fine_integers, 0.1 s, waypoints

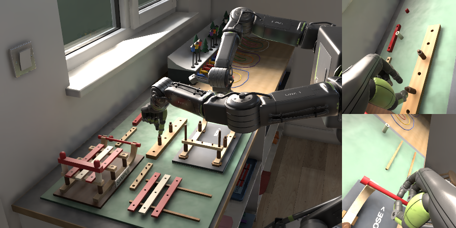R 409 -139 80, 0 0 -100, -27 -96 0, 0, tips 18 35 106, 19 54 108, 6 45 64, -10 41 58, -21 41 52. L 628 13 89, 0 0 -100, -51 86 0, 7, tips 15 -31 124, 16 -63 125, 7 -44 74, -10 -40 66, -21 -39 59. Base. Camera 405 1185 763, 13 -88 -46, -99 -14 -2
40911,-13920,7956,-31103,4254,-38,0,1752,3507,10626,1879,5413,10786,633,4454,6399,-1021,4139,5760,-2146,4096,5226,62848,1286,8890,8218,-30287,-26,706,1521,-3107,12375,1557,-6274,12523,660,-4352,7403,-971,-3994,6578,-2109,-3878,5937,0,0,0

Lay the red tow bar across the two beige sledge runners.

40882,-14072,7679,-31076,4818,-144,39,1812,3828,10479,1945,5070,10614,630,4411,6421,-970,3996,5896,-2098,4093,5219,62869,1230,8884,8248,-30263,-24,673,1529,-3143,12380,1547,-6258,12517,652,-4310,7330,-976,-3985,6580,-2157,-3869,5845,36,53,5
